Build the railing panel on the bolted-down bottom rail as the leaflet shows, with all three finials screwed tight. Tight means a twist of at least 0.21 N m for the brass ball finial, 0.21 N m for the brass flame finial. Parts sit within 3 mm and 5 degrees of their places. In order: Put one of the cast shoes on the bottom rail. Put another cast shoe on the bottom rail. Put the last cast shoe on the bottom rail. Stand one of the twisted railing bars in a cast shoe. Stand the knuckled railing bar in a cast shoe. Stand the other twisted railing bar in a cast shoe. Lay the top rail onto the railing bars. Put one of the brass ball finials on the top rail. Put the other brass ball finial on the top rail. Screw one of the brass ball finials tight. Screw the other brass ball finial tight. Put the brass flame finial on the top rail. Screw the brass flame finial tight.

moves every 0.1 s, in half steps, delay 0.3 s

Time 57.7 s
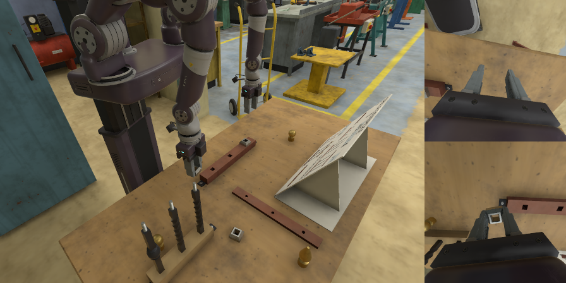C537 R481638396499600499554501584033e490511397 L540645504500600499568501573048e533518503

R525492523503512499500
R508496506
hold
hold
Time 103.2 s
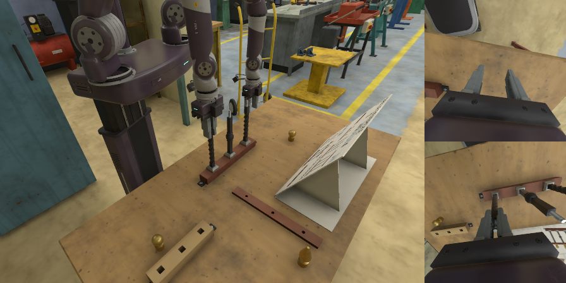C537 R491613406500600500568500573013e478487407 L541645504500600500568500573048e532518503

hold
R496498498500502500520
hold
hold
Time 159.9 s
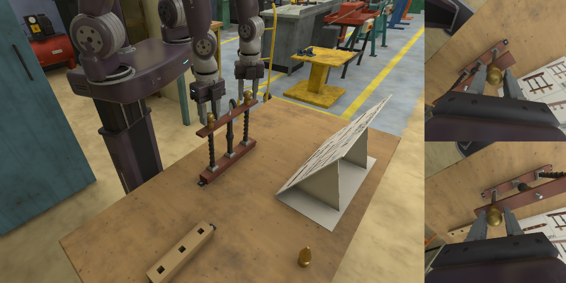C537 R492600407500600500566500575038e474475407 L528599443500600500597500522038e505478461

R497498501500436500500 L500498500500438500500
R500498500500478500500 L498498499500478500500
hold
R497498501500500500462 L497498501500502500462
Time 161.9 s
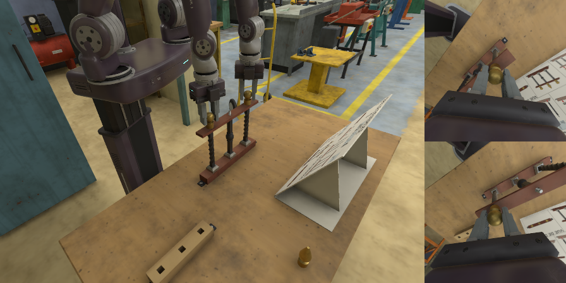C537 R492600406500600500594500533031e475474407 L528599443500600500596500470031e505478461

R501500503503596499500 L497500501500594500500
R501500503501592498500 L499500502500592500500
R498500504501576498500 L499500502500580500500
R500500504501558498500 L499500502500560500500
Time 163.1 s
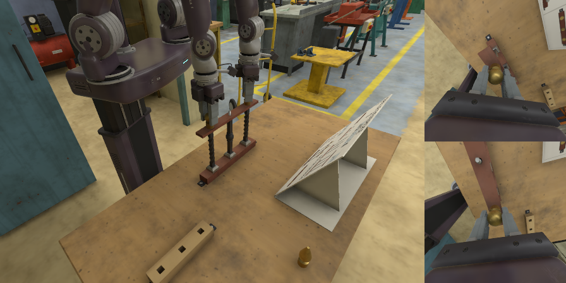C537 R491600406500600500562500421031e474475407 L527599443499600500503500400031e505478461

R500500504500502500500 L501500503500504500500
hold
hold
R500500504500522500500
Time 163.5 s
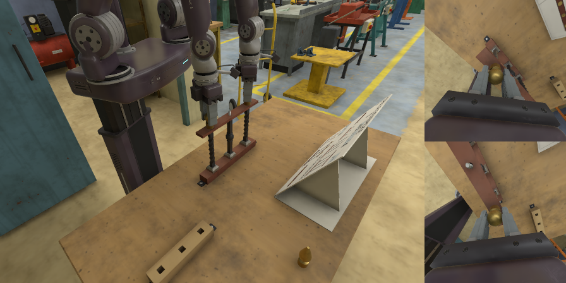C537 R491600406500600500551500414031e474475407 L527599443499600500491500400031e505478461

R500500504500540500500
R500500504500528500500
hold
hold
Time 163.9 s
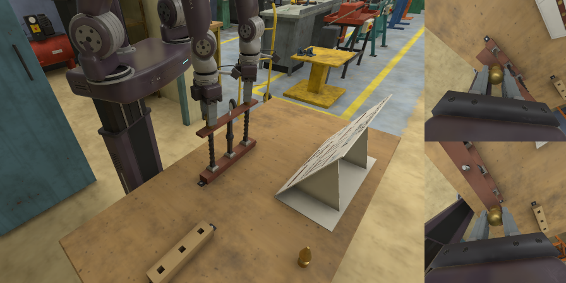C537 R492600406500600500538500408031e474475407 L527599443499600500490500400031e505478461

R499498502500500500500 L499498502
hold
hold
hold
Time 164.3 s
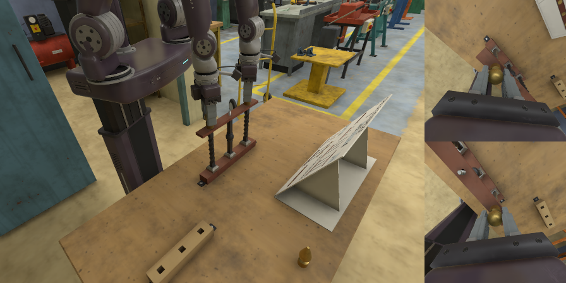C537 R492600406500600500535500406031e474475407 L527599443499600500490500400031e505478461

hold
hold
hold
hold
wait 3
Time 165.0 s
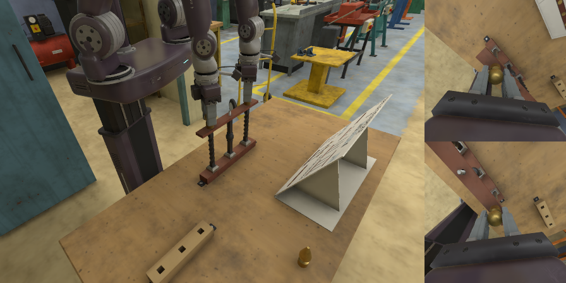C537 R492600406500600500535500406031e474475407 L527599443499600500490500400031e505478461

hold
hold
R499498502500500500517 L499498502500500500517
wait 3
R497484501500502500500 L497484501
R497452501 L498452499
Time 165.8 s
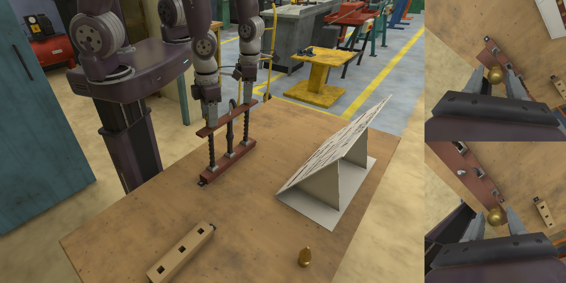C537 R492600406500600500535500406048e474475407 L527599443499600500490500400048e505478461

R496432500501510498500 L499434502
R495440497501524498500 L496442503
R496454494500526500500 L497456501501500498500
R498466495499512502500 L500468500
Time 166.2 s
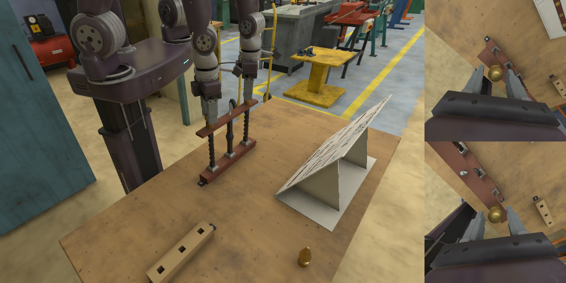C537 R492593406500600500533500406048e466468407 L528592443499600500490500400048e501472464

R502478501499494502500 L500478500
R501492507500478500500 L500488500
R500498509500476500500
hold
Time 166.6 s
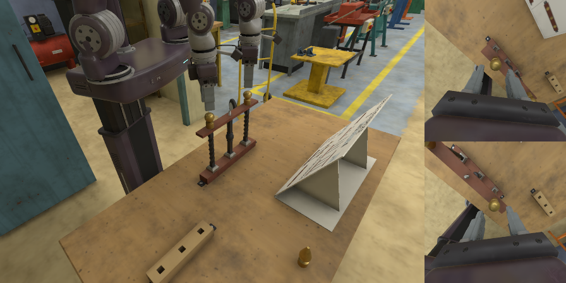C537 R491584405500600500521500402048e461464407 L527584444500600500490500400048e498469467

R497498501500496500500
hold
R497498501
hold
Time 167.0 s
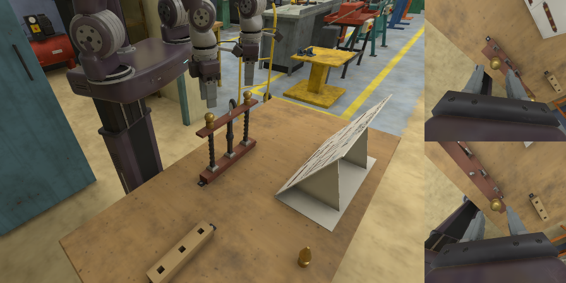C537 R492583407500600500533500406048e460464408 L528583443500600500490500400048e497468467

hold
B504493509
B512480524
L498498495500500500500 B519468538
L501500485 B523461546
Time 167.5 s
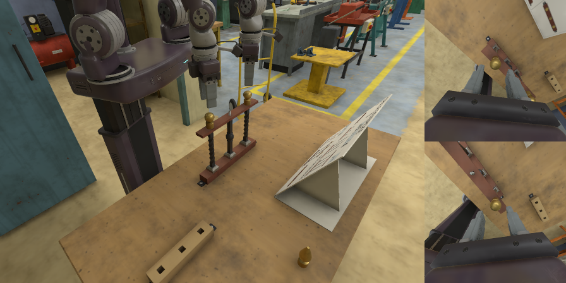C537 R492583407500600500534500406048e461464407 L528583444500600500490500400048e497468467

B524461547
B520467540
B512479525
hold
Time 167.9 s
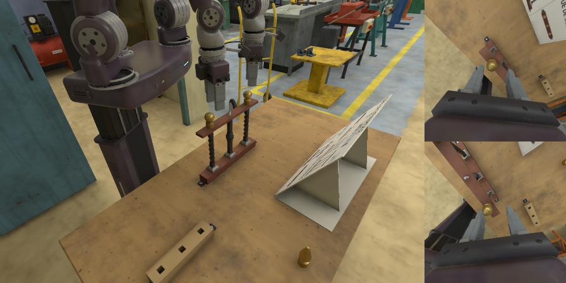C537 R500583397500600500545500411048e470464393 L531582438500600500502500400048e498468457

hold
hold
hold
hold
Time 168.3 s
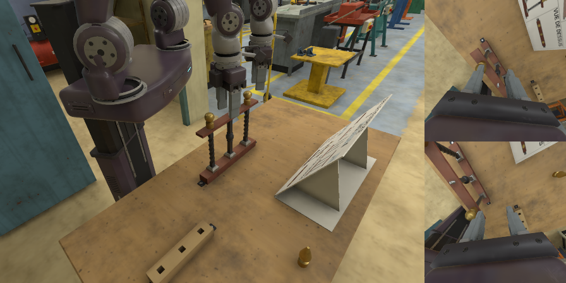C537 R505583393500600500551500414048e473463389 L534583436500600501509501400048e498468455

hold
hold
hold
hold
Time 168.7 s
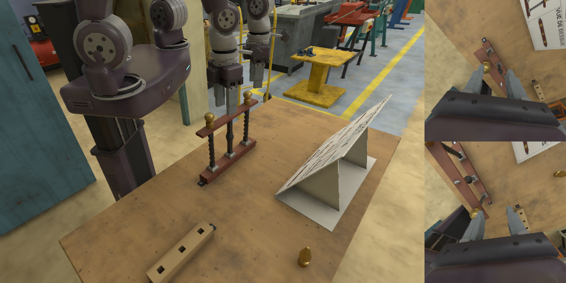C537 R505583394500600500550500414048e473464389 L533583437500600500508500400048e499468454

R509512485498478499500 L496498531500480500500
R525526461498454499504 L498498561500460500500
R534536447500440500500 L499500581500446500500
R537542440500430500500 L498500594500438500500
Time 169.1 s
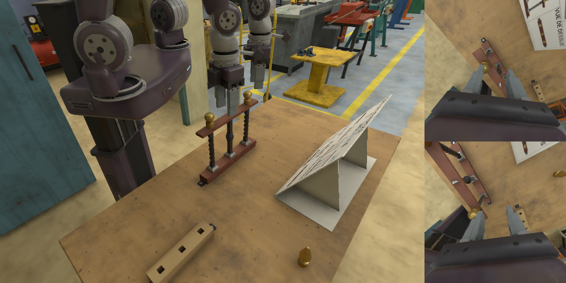C537 R505583393500600500553500415048e475465388 L533582437500600500511500401048e499467456

R538544438498426499500 L494498601500434500500
R538542438496426498500 L492498602502434501500
R536542437496426498500 L492498602502434501500
R537544436498426499500 L493500599502436501500
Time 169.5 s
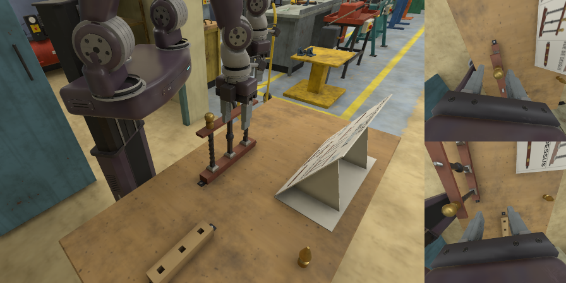C537 R513592382500600501586501449052e486472381 L533583456500600499550499414048e498465467

R539544437498426499500 L496500584503446499500
R540544435498424499500 L496498565503458499500
R540544435498424499500 L496498536504476502500
R539542437498426499500 L497498512
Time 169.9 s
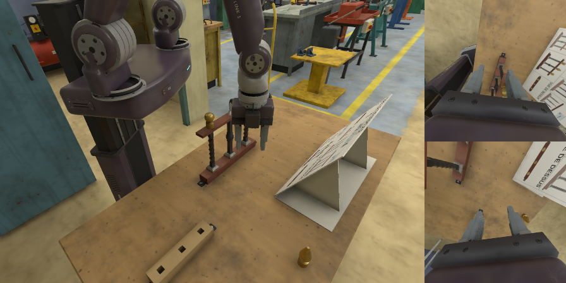C537 R521602368500600500600500502052e495482372 L532583477500600498585499447048e498465478

R539544437498426499500
R539544437498426499500 L497498501501500498500
R539542437496426498500
R536544437496426498500 L497498501
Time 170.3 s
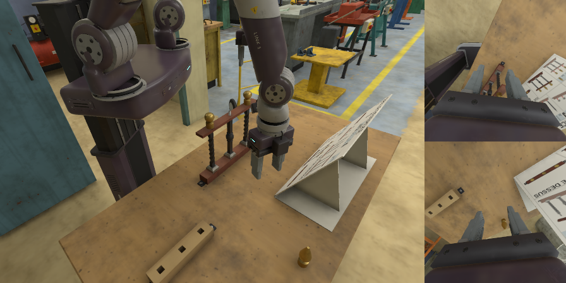C537 R531612354499600501583500556052e502493363 L532583484499600499592500460048e498465480

R538544438498426499500
R538544438498426499500
R539546437498426499500
R538548438498428499500
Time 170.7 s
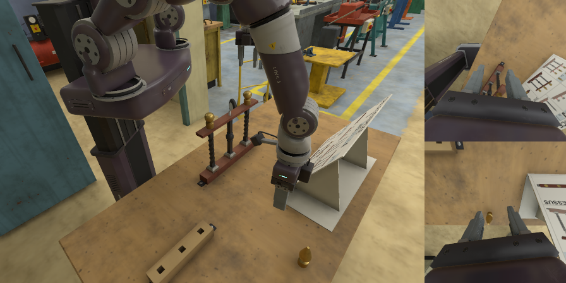C537 R539622341500600500540500591052e506507354 L532583484500600500592500460048e497465480

R533542449498438499500
R523532460499452497500
R512518479499472497500
hold
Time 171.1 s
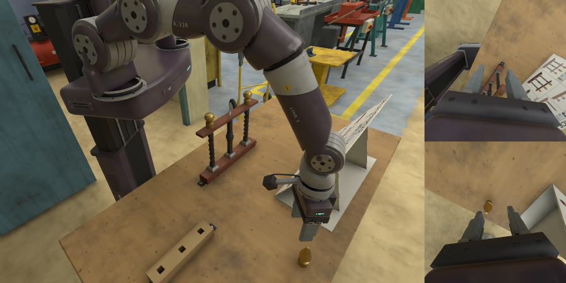C537 R548632327499600500487500599052e508523348 L532583484500600500592500460048e497465480

R500498500
hold
R498502499
R497526501
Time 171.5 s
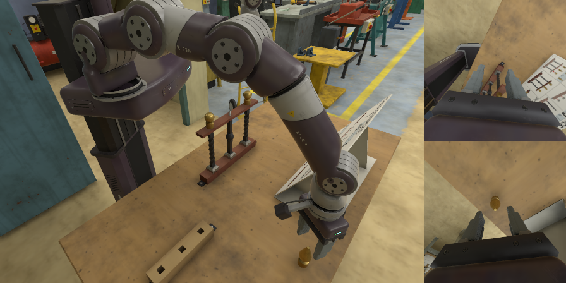C537 R550636324500600500470500595052e508528346 L532583484500600500592500460048e497465480

R496550500
R496562500
R496560500498500499494
R497548501
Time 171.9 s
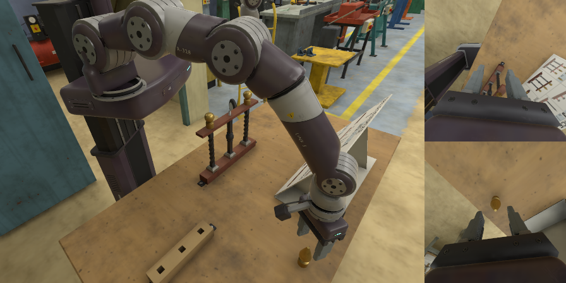C537 R550640324500600500470500596052e508533346 L531583484500600500592500460048e497465480

R499532502
R497516501
R497504501
hold
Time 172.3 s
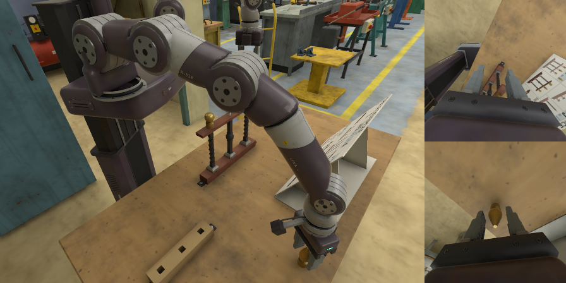C537 R550652323500600500470500596046e508545347 L532583484500600500592500460048e497465480

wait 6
R498496499
hold
R497498501
hold
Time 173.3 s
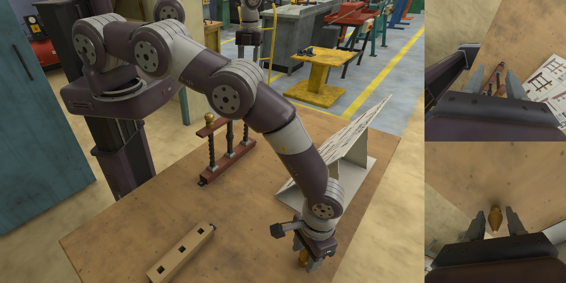C537 R550653323500600499470501595046e508545347 L532583484500600500592500460048e497465480

R497498501500500500460
R497498501500500500460
R497498501500500500462
hold
R498494504500498500500
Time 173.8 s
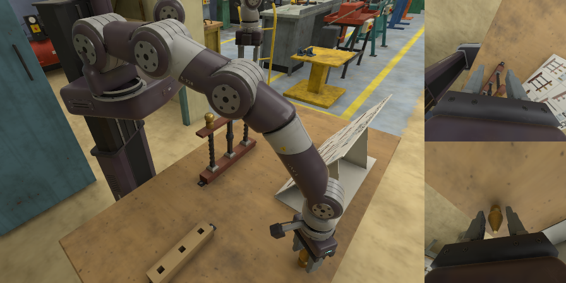C537 R550653323500600499470501595029e508545347 L532583484500600500592500460048e497465480

R494470513500484500500
R488442525500466500500
R480424548500446500500
R473424567499432502500
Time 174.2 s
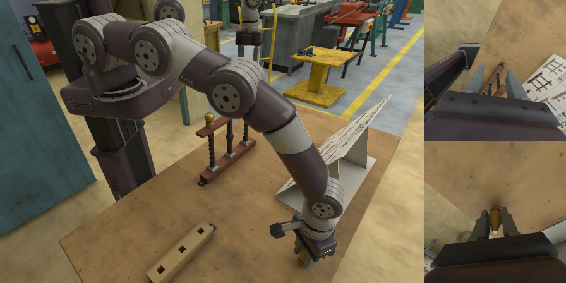C537 R550651324500600499465501594029e508542347 L532583484500600500592500460048e497465480

R466430577501426503500
R465436583501426503500
R464440585501426503500
R462442586501426503500
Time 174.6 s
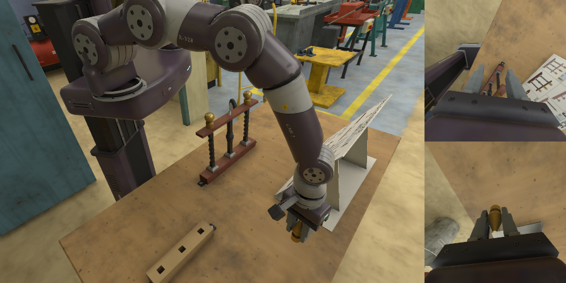C537 R544636337501600499426501568029e509520353 L531583484500600500592500460048e497465480

R462444586500426500500
R463446587500428500500
R463446589501428503500
R463446589501428503500
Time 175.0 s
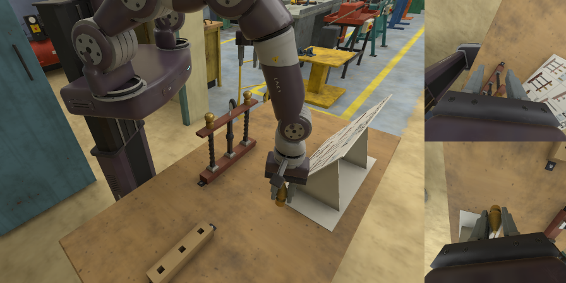C537 R537624355501600499402501519029e507503364 L532583484500600500592500460048e498465480

R463446587502426501500
R462446586502426501500
R461446588500428500500
R461446588499428502500
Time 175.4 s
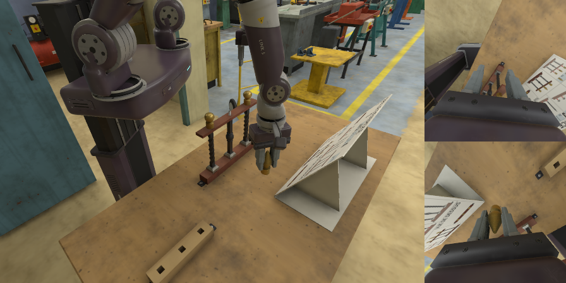C537 R529613374500600499407500464029e502491378 L532583484500600500592500460048e498465480

R461446588501428503500
R463446589502426501500
R463448587502426501500
R462448586501428503500
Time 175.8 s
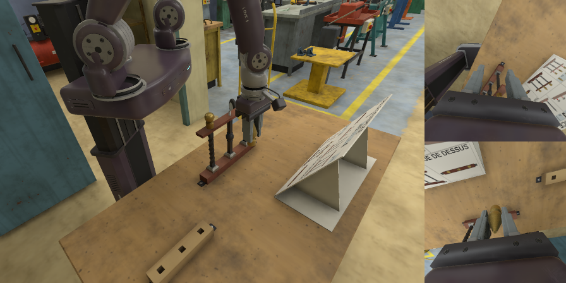C537 R521601393500600499439499421029e493480391 L532583484500600500592500460048e498465480

R460450589501428503500
R463454589502430501500
R469460576502440501500
R474470559502454501500
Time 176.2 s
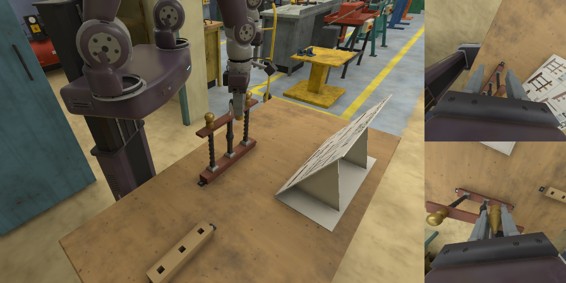C537 R513591412500600499489499401029e482472401 L532583484500600500592500460048e498465480

R486484533502474501500
R493494510
hold
R498496499
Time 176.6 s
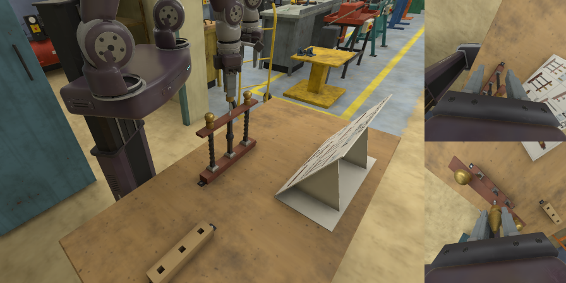C537 R508585425500600499523499403029e476469406 L532583484500600500592500460048e498465480

R498500499
R500518496
R500536491
R500538491
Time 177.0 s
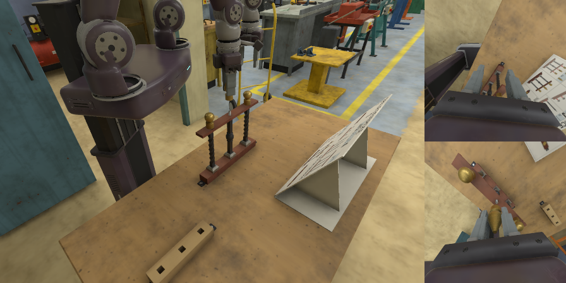C537 R508585425500600500524500403029e476469406 L532583484500600500592500460048e498465480

R500528496
R498512499
hold
hold
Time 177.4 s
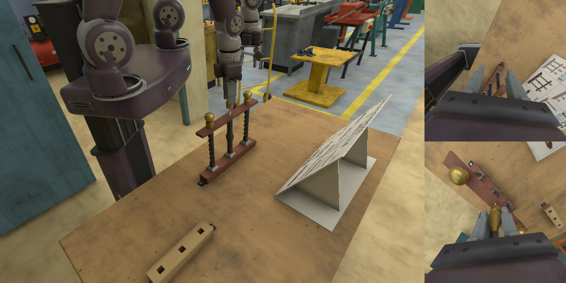C537 R509593424500600500524500403029e481474408 L532583484500600500592500460048e498465480

R496498498
hold
R496502498
R496504498
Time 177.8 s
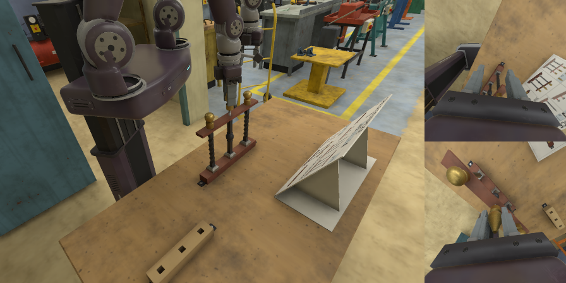C537 R509593424500600500524500403029e481474408 L532583484500600500592500460048e498465480

R496506498
R496508498
R496508498
R498506499
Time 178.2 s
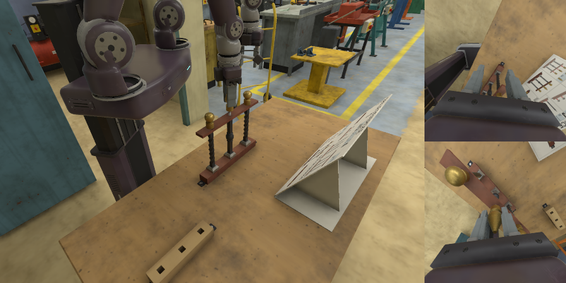C537 R509595424500600500524500403029e482475409 L532583484500600500592500460048e498465480

R498506499e512502508 Le498500499
R498506499e512504508
R496508498
R498506499
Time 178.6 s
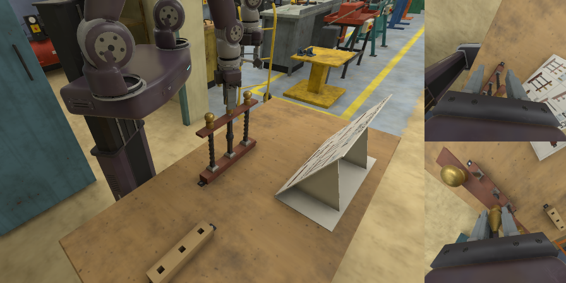C537 R509597424500600500524500403029e484476410 L532583484500600500592500460048e497465480

R496496498
hold
hold
hold
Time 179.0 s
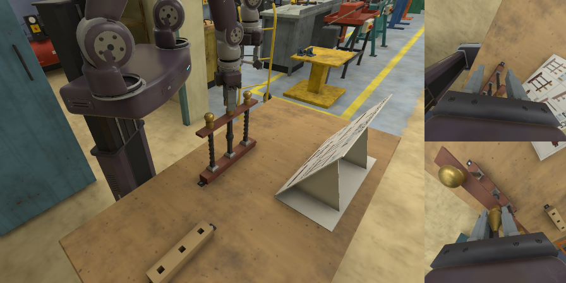C537 R509598424500600500524500403029e484477410 L532583484500600500592500460048e497465480

hold
hold
R497498496500544500500
R497498496500590500500
R496498498500606500500
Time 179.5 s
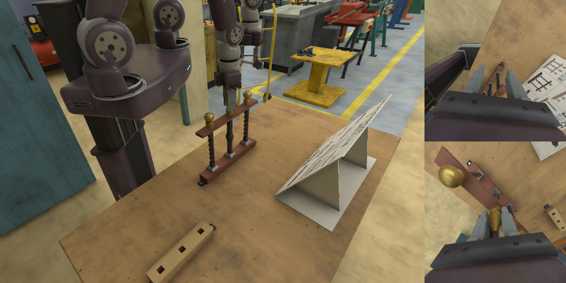C537 R509598424500600500524500403029e484477410 L532583484500600500592500460048e497465480

R496498498500608500500
R496498498501608498500
R498498499501606498500
R498498499503608499500
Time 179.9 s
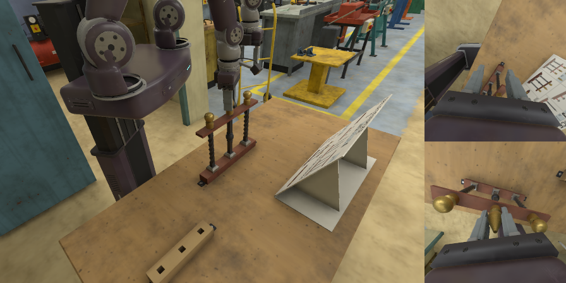C537 R509598424500600499451499413029e484477410 L532583484500600500592500460048e497465480

R498498499503608499500
R498498499503608499500
R498498499503608499500
R498498499503606499500
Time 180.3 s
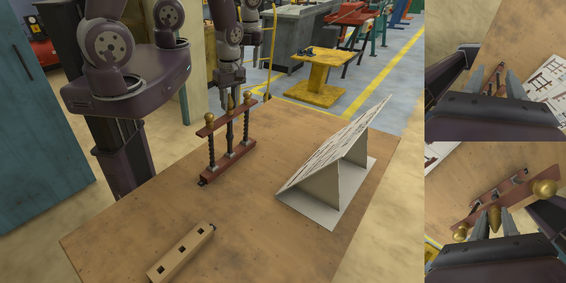C537 R509598424500600499403500476029e484477410 L532583484500600500592500460048e497465480

R498498499501606498500
R498498499501608498500
R498498499501608498500
R498498499501608498500
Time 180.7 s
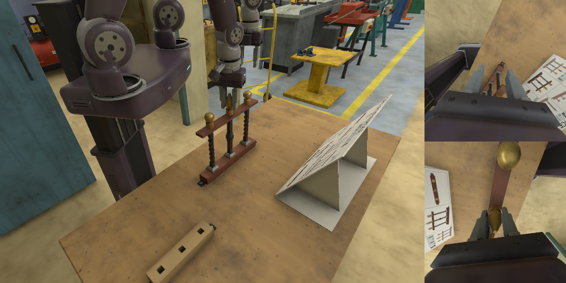C537 R509598424500600499416500555029e484477410 L532583484500600500592500460048e497465480

R498498499503608499500
R498498499503606499500
R498498499501608498500
R498498499501608498500
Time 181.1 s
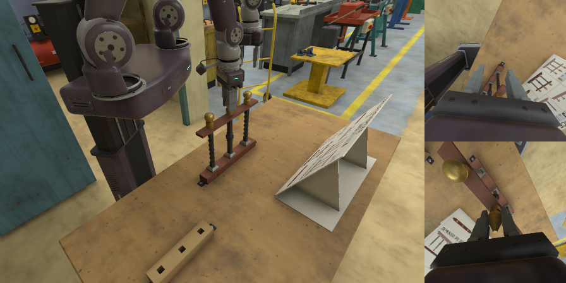C537 R509598424500600499483501599029e484477410 L532583484500600500592500460048e497465480

R498498499503608499500
R498498499503608499500
R498498499501608498500
R498498499502606496500
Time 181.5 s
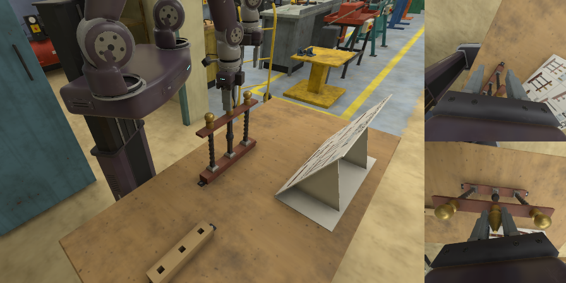C537 R509598424499600499561501579029e484477410 L532583484500600500592500460048e497465480

R498498499502606496500
R499498497502608496500
R499498497502608496500
R499498497502606496500
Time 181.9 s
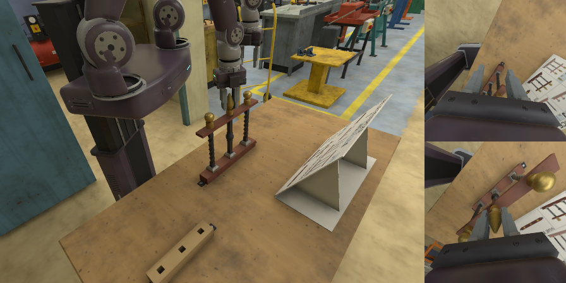C537 R509598424499600499600501509029e484477410 L532583484500600500592500460048e497465480

R497498496501600498500
R496498498501562498500
hold
hold
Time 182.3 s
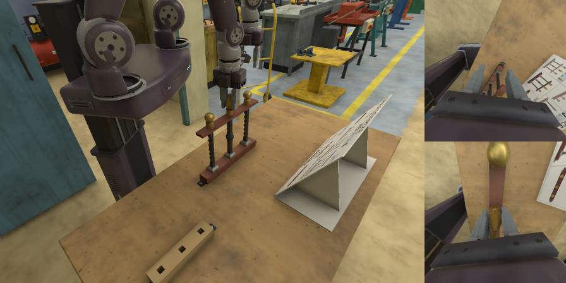C537 R509598424499600500576500435029e484477410 L532583484500600500592500460048e497465480

hold
R497498496498454499510
R497498496498408499508
R497498496500392500500
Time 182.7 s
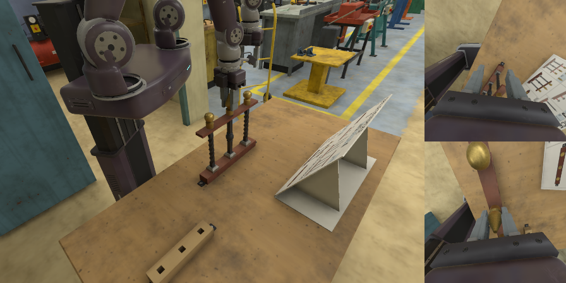C537 R509598424500600500570500428029e483477410 L532583484500600500592500460048e497465480

R499498497500392500500e505496503 Le498500499
R498500499499392497500
R498500499498392499500
R498498499500392500500
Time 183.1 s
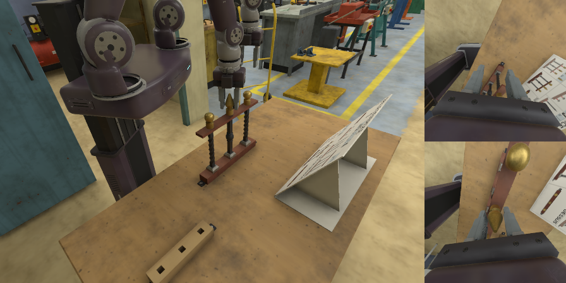C537 R509598424500600500600500496037e484477410 L532583484500600500592500460048e497465480

R498498499500392500500
R496498498500392500500
R496498498500392500500
R496498498498392499500
